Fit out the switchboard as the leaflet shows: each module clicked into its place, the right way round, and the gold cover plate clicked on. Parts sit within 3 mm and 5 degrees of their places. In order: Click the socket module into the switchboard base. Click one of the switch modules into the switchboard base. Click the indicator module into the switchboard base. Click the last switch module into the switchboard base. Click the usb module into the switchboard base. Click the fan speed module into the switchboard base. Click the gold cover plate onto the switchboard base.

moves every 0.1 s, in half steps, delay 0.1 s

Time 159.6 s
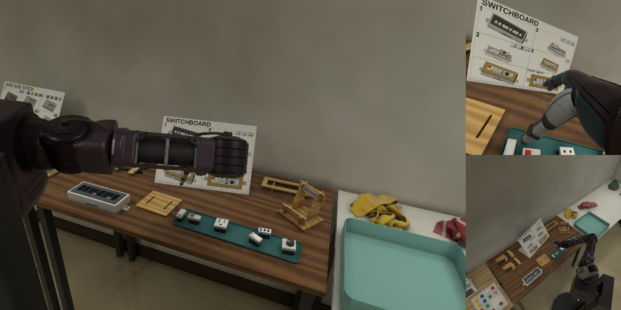C525 R476640486478594527560491580081t513489603i520589604m506590605r491534555l482533550e502573402

R617578441451636495500
R582556437460620487500
R549536444469592484500e472520562
R522518462480556487500
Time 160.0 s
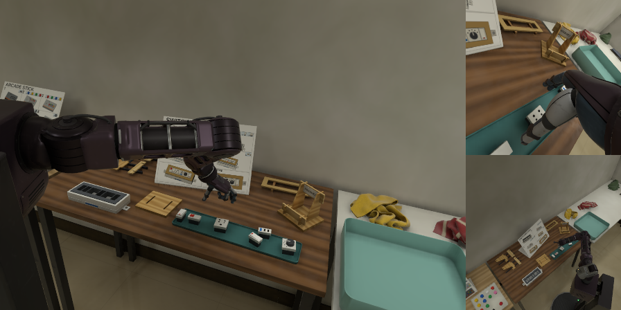C525 R500656476493599508599506508081t513489603i520589604m506590605r491534555l482533550e497570419

R507508478491526493500
R501500493497508498500
hold
hold
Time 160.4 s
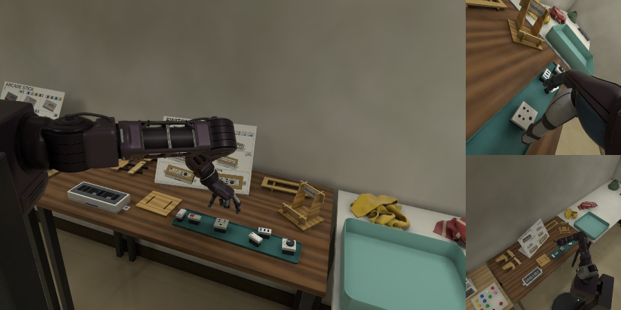C525 R503658471500600500598500482081t513489603i520589604m506590605r491534555l482533550e495573424

hold
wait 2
R496498499
hold
hold
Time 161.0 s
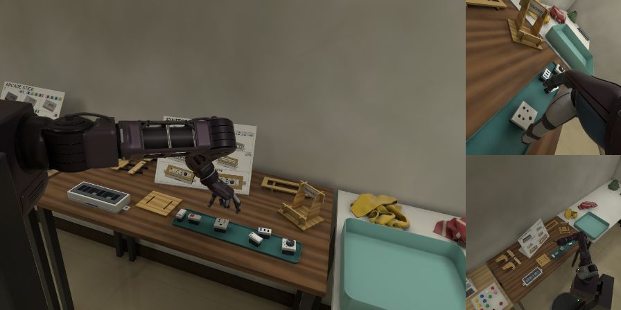C525 R503658471500600500598500482081t513489603i520589604m506590605r491534555l482533550e495573424

hold
R498506496t500505501i500493501m500494500
R498516493500502500500t500512501i500486501m500488500
R497528488t500513501m500488500
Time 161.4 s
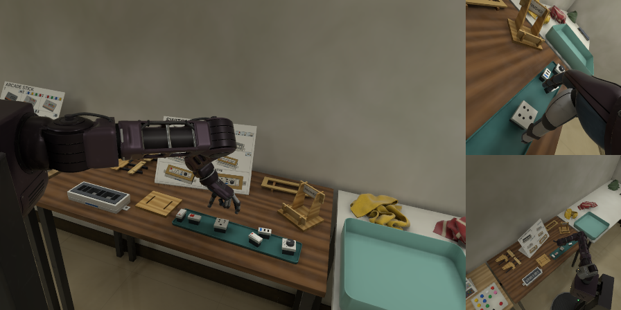C525 R503659471500600500598500482080t513493604i520584605m506586605r491534555l482533550e495573424

R497534488498502499500t500505500i500496500m500495500
R497536490500502497500t500504500i500498500m500496500
R499536494t500506500i500496500m500497500
R498536496t500502500i500499500
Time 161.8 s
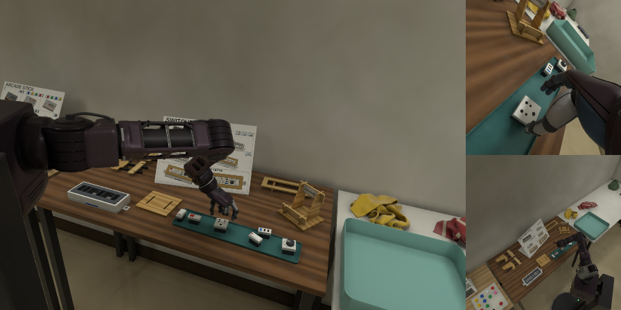C525 R503665469501600500598499481061t513503605i520575605m505576605r491534555l482533550e494575426

R497532498t500509500i500496500m500495500r500500499l500500499
R497526500t500499500i500501500m500499500r500500501l501500500
R498520499m500501500r500500501
R498512499
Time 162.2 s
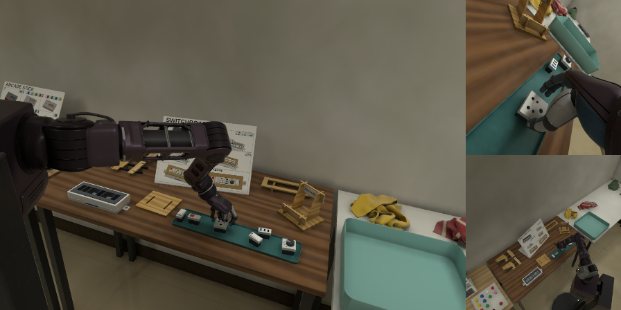C525 R503671469501600500598499481053t513507605i520573605m505573605r492534555l482533550e492578429

hold
Rt500499500
Rt500504500i500495500m500495500
hold
R498500499t500504500m500495500
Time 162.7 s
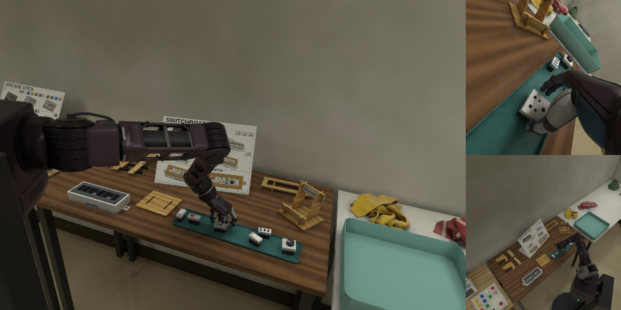C525 R503672469501600500598499481056t513505605i520573605m505574605r492534556l483533550e491579430

Rt500504500i500495500m500495500
Rt500504500i500495500m500495500
Rt500504500i500495500m500495500
Rt500499500i500495500m500495500
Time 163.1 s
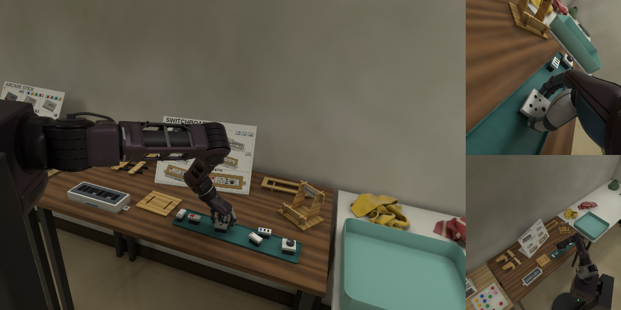C525 R503673469501600500598499481044t513510605i520567605m505567605r492534556l483533550e491579430

Rt500504500i500498500m500498500r500500499
Rt501515498i500495499m500495498r500500498l500500498
Rt502525495i499492498m500492497r500500497
Rt502525495i499489498m499490497l500500498
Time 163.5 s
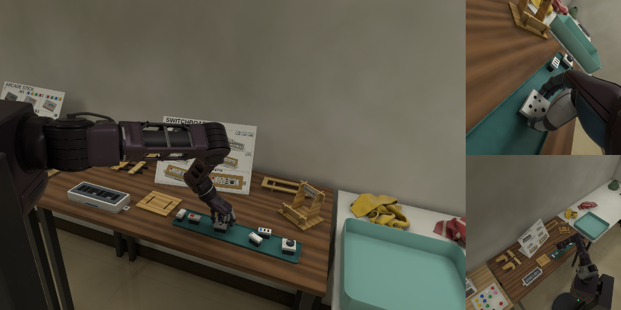C525 R503673469501600500598499481041t513511605i520564605m505564605r492534555l483533550e491579430

Rt501525494i499487497m499487496r500500498l500500498
Rr500500498
Rr500500498l501500498
Rt502525494i499487498m500487497r500500498
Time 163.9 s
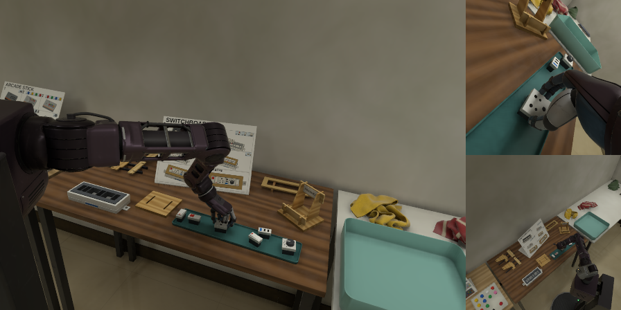C525 R503673469501600500598499481039t513513604i520564605m505564605r492534552l482533547e491579430

hold
Rr500500498l500500498
hold
hold
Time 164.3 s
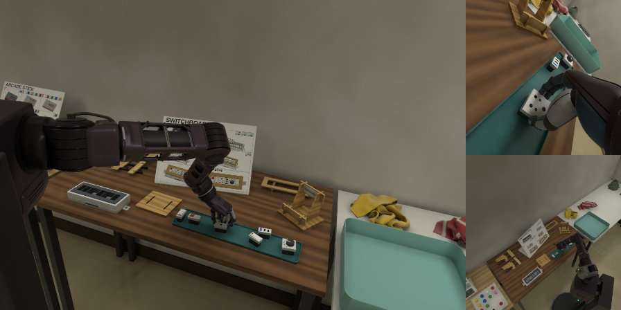C525 R503673469501600500598499481039t513513605i520564605m506564605r492533549l482533544e491579430

R498484499r500501498l500501499
R497466500
R492440504500494500500
R482426507500484500500
R458432518500462500500
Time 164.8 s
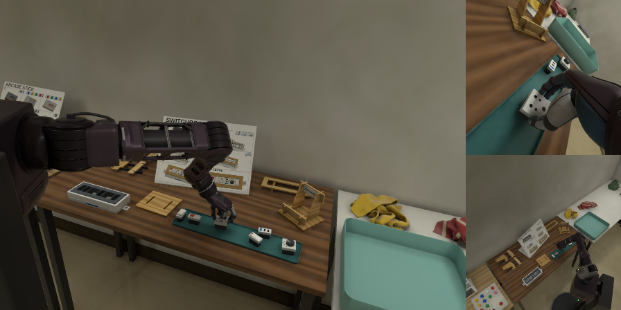C525 R503667469501600500598499482039t513513605i520564605m506564605r492534548l482534543e493576427

R437448529500440500500
R418460540500424500500r500501499l500501499
R411462543500422500500
R406460543500424500500
